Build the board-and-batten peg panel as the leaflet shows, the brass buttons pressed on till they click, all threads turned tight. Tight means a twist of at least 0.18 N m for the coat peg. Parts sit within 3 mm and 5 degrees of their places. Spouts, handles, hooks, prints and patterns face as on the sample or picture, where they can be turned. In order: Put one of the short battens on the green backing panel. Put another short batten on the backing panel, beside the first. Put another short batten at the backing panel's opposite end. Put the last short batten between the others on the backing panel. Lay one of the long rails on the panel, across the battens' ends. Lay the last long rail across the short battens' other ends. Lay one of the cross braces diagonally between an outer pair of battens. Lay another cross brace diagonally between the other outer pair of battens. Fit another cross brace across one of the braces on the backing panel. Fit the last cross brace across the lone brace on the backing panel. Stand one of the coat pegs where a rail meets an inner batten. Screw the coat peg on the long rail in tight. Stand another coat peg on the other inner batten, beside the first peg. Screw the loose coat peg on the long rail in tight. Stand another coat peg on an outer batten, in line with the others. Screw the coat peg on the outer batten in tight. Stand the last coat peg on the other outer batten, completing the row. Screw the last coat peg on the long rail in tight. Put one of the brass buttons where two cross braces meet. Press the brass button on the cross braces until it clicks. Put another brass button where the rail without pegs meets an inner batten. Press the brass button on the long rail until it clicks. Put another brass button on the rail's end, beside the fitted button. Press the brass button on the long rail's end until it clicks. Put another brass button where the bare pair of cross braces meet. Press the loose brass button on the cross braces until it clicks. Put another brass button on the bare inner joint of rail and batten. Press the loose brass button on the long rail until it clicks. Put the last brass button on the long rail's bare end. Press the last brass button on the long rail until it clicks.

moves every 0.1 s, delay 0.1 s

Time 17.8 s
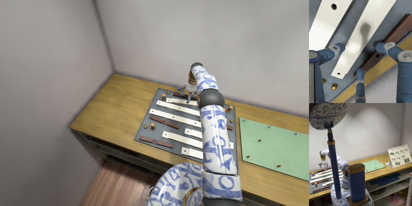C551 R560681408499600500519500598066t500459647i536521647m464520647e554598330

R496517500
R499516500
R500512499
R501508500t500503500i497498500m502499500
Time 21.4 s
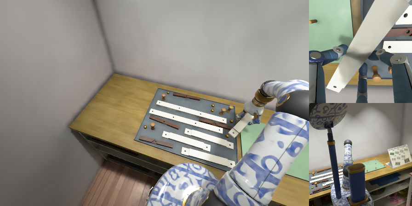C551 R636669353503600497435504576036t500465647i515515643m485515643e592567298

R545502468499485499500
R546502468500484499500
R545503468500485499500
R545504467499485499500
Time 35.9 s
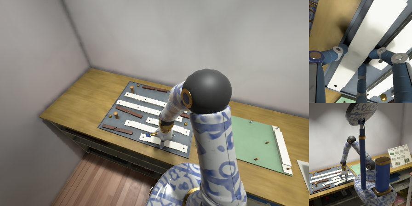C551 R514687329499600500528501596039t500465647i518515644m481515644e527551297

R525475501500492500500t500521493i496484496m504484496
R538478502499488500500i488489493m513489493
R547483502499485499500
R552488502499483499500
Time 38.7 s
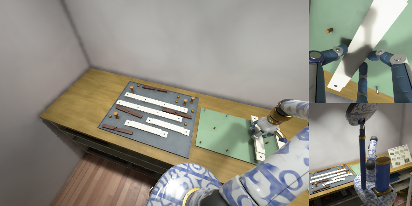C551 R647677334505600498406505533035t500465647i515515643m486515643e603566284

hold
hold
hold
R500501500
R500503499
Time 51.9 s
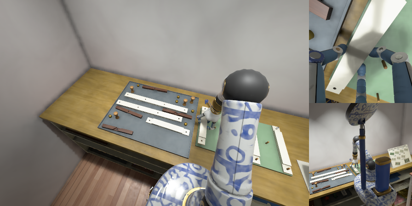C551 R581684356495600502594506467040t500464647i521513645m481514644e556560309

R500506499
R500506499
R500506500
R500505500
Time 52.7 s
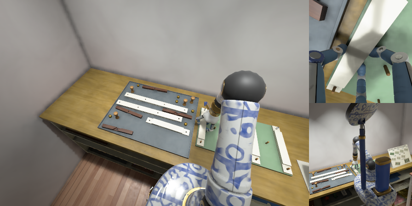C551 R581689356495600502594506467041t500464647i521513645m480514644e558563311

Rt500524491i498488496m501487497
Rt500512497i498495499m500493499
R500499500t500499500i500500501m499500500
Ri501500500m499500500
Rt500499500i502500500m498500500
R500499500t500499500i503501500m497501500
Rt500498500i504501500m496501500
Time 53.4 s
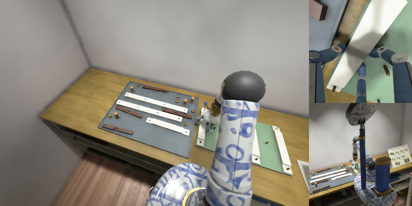C551 R581689356495600502594506467044t500461647i521515645m480515644e558563311

Rt500492499i514506501m486506501
R500497500t500493499m487505502
R499488500t500497499
R496479500500498499500t500503500i504502501
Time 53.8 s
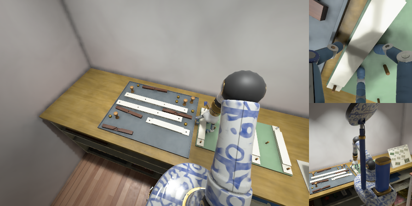C551 R581688356495600502594506467066t500454647i533520646m467520646e557562311

R487475500500490499500t500504500
R477478501499482499500m499500500
R469483501499477499500i501500500m499500500
R466487502500475500500t500501500
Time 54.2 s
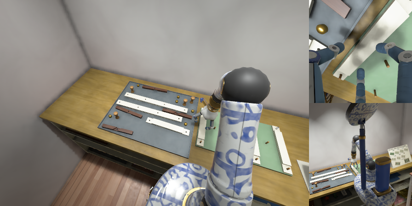C551 R574678356496600501599504484067t500458647i535521647m465521646e553556306

R465491502500475500500
R466493501499475499500
R465495501500474499500
R466496501500474500500
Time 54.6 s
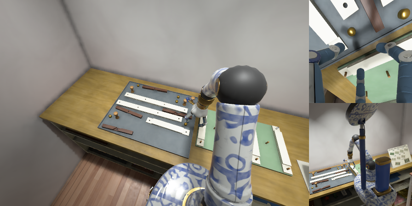C551 R560674356497600500597503522067t500458647i536521647m465521646e547553303

R466497502500475500500
R466498502500475499500
R466499501500475499500
R466499501500474500500
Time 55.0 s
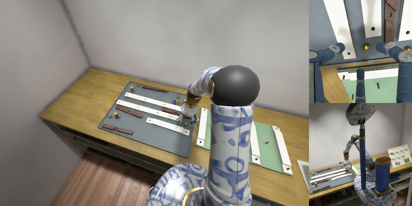C551 R545673357498600499582502557067t500458647i536521647m465521646e542552302

R466500502501475500500
R466502502501475500500
R467503501500475500500
R470505501500477500500
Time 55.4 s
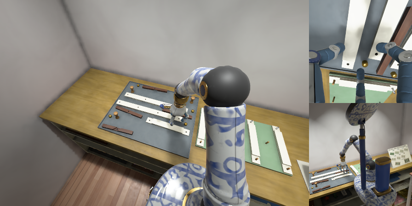C551 R531674357499600499555501583067t500458647i536521647m465521646e538552302

R477509501501483500500
R486513500501490500500
R493509500500495500500
R498503500
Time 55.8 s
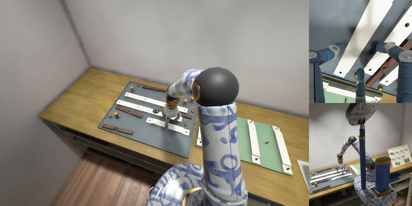C551 R522678358500600500536500593067t500458647i536521647m465521646e535555304

hold
hold
R500505500
R500510500
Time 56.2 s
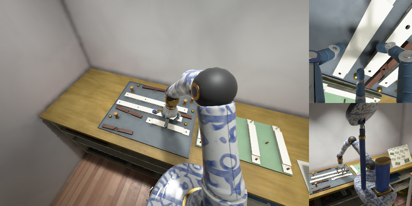C551 R522678358500600500535500594067t500458647i536521647m465521646e534555305

R500514500
R500515500
R500516500
R501515500
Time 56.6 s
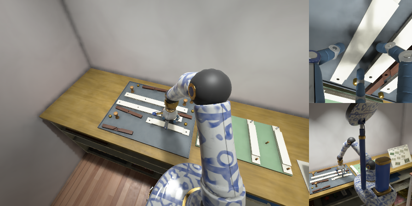C551 R522684358500600499535501594067t500458647i536521647m465521646e534558307

R501512500
R500508500t500503500i498499500m502499500
R500505500t500508500i493496500m507496500
R500502500t500512500i490494500m510494500
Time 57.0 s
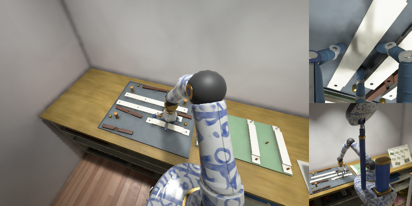C551 R522689358500600499535501594065t500460647i536521647m465520646e533561310

Rt500512500i490494500m510494500
Rt500501500i499499500m501499500
Rt500507497i493495497m507494497
Rt500514494i485490493m515489493
Rt500519493i481487491m519486491
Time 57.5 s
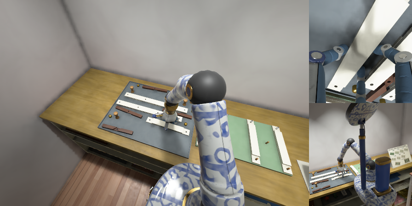C551 R522689358500600500535501594052t500465647i529518647m472518647e533562311

Ri486487493m515487492
Rt500522492i490486495m511486494
Rt500520493i494487497m507485496
R500498500i495486497
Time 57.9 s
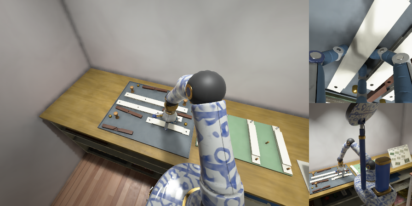C551 R522690358500600500535500594040t500466646i519516643m481516643e533562311

R502491499500499501500i495485496m506484495
R506483499500497501500
R515477498500493500500t500521493i495485496m505483495
R523474497500488500500
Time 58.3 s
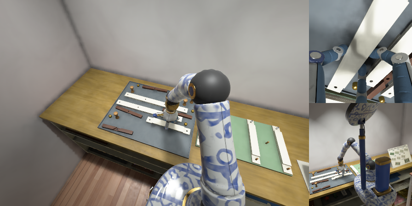C551 R523687357499600500534501594040t500465647i519515644m481516644e535559309

R531477495499484500500i497485496m504484495
R535482495499482500500
R538486495499482499500i498485496m504484495
R538489494499482499500
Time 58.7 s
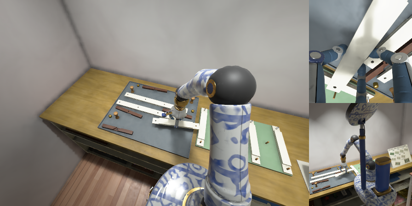C551 R533677356499600499515501599040t500464647i519514644m480514644e544553303

R537491495499481500500t500523492i499485497m502483496
R537494495498481500500
R538495495498481499500i500485497
R537496495499481499500
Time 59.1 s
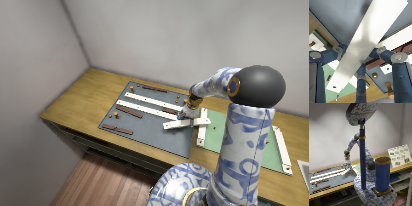C551 R551673354500600498484502599040t500464647i520514645m480514644e554551300

R537497495500481499500
R538498494499481499500
R538499494499481499500
R537500495499481499500
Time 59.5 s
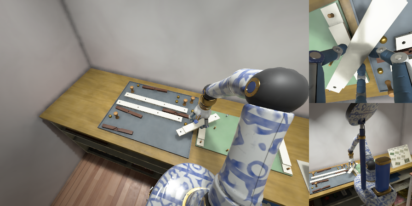C551 R567672351501600497457503590040t500464647i520514645m480514644e563550297

R537500495499481499500
R537501495499481499500
R538502494500481499500
R538503494500481499500
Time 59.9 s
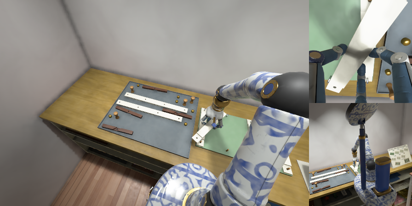C551 R583672349503600496433505575040t500464647i520514645m480514644e571552295

R537503495500481499500
R536504495499482498500
R535506495499482498500
R533507495500483499500
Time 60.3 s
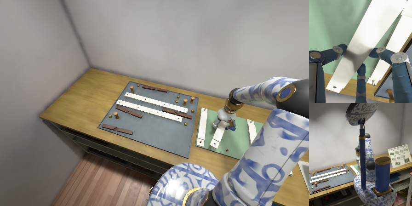C551 R597673347505600497417505556040t500464647i520514645m480514644e580554293

R527509496500487499500
R520510497500490499500
R510508499
R503505499
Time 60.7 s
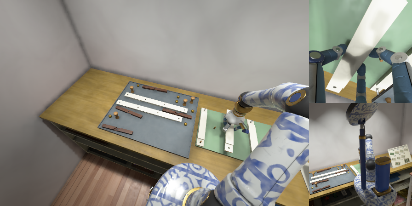C551 R611677346507600498406507534040t500464647i520514645m480514644e587558292

hold
hold
hold
hold
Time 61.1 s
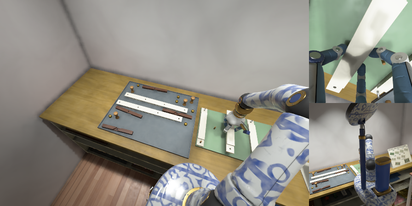C551 R612679345507600498406507534040t500464647i520514645m480514644e588559292

R500501501499499502500
R499503503499499503500t500524491i500485497m502484496
R499505503499499503500
R499505501
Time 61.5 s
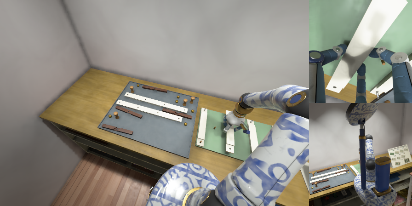C551 R611680346504600497406505533040t500464647i520513645m480514644e589560293

R500505499500500500500
R500505499
R500506500
R500506500
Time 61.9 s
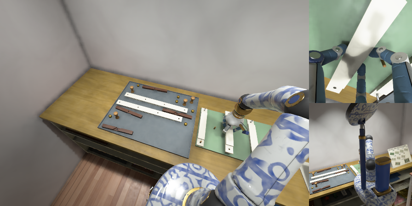C551 R611682346504600497406504532040t500464647i520513645m480514644e591562294

R500505500
R500505500
R500499500
hold
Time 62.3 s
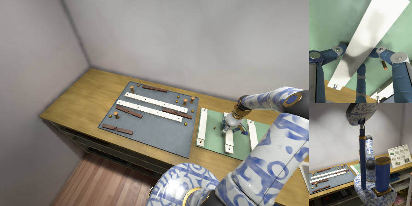C551 R612684346504600497405505532040t500463647i520513644m480514645e591563295

hold
hold
hold
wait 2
R500499500
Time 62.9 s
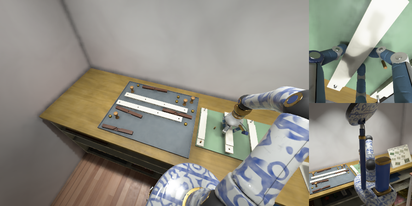C551 R612683346504600497406504532040t500463647i520513645m480514645e591563294

R499497500
R499495500501500500500
R499494500502500500500
R500494499502500500500
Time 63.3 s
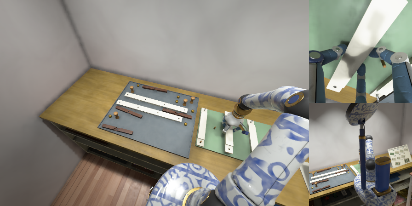C551 R611682346504600498406504533040t500463647i520513645m480514645e591562294

R500494499502500499500
R500495500502500499500
R500500500
R500504500
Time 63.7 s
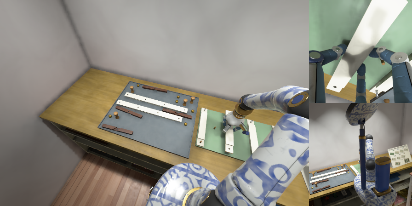C551 R611680346504600500406504533040t500463647i520513645m480514645e590560292

R500506500
R500505500
R500505500
R500505500
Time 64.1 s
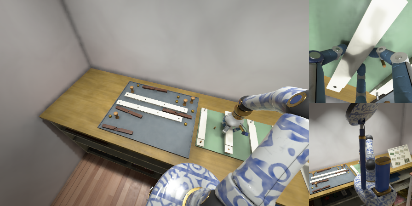C551 R611683346504600501406504533040t500463647i520513645m480514645e590561293

R500505500
R500505500
R500506500
R500506500
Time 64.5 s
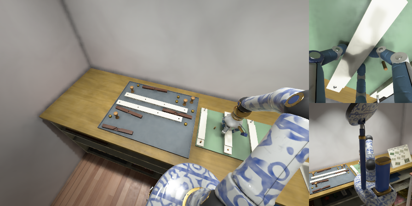C551 R611685346504600501406504533040t500463647i520513645m480514645e591562294

R500505500
R500505500
R500505500
R500505499
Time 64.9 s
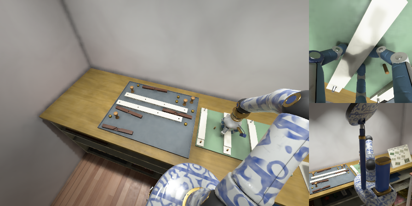C551 R611688346504600501406504533040t500463647i520513645m480514645e591564295

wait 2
Rt500523492i499488497m503487496
Rt500512497i499496499m502495499
R500499500t500499500i500500501m499500500
Ri501500500m499500500
Rt500498500i502500500m498500500
Rt500499500i503500500m497500500
R500499500t500497500i504501500m496501500
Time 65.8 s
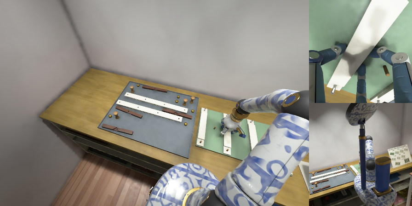C551 R611689346504600501406504533044t500461647i520515645m479515645e592564296

Rt500492499i515506501m486506501
R500497500t500494499i515507501m486506501
R499488501t500498499i511505501
R495479502500499500500t500503500m496502501
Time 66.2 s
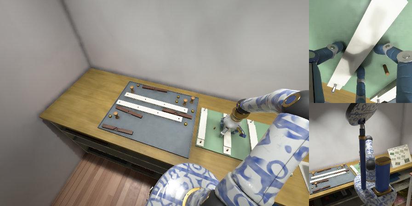C551 R611687346504600501406504533067t500454646i534520646m467520646e591564295

R483475508500493500500t500504501i501500501
R470477515500488501500t500503500
R461482521500484501500
R456487523500482500500
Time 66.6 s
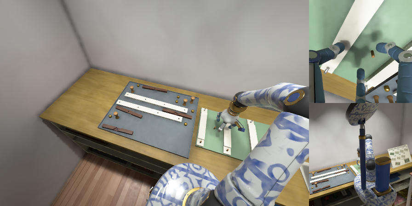C551 R602678351504600501402504521067t500458647i536521647m464521647e587559293

R453491524499481500500
R453493524499481501500m499500500
R453494525500481501500
R454496524500481501500
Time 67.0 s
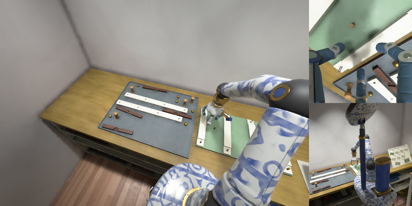C551 R583674361503600501400503493067t500458646i536521647m464521647e580558298

R454497523500481500500
R454497524500481500500
R454498524500481501500
R454499523500481501500
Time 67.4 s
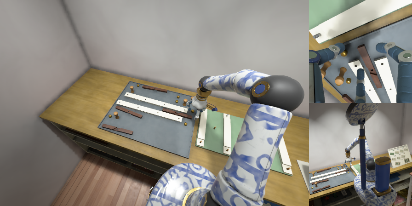C551 R563673371503600502406503465067t500458646i536521647m464521647e574561305

R454500523500481500500
R453500524500481500500
R453500524500481501500
R455501523500482501500
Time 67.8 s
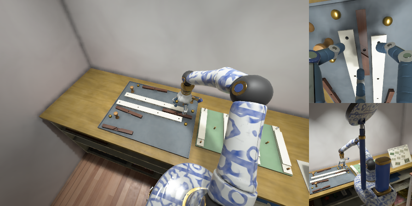C551 R543672381502600502420502440067t500458646i536521647m464521647e567567313

R455501523501482500500
R454502523501481500500
R454503523500481500500
R454503524500481500500
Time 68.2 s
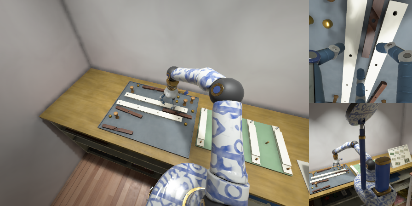C551 R523673391501600502440502420067t500458646i536521647m464521647e557577321

R456504523501482500500
R459506520501484500500
R469510515501488500500
R481512510501492500500
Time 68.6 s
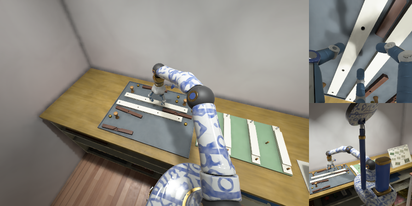C551 R507675399501600501459501409067t500458646i536521647m464521647e542591328

R491508505
hold
hold
hold
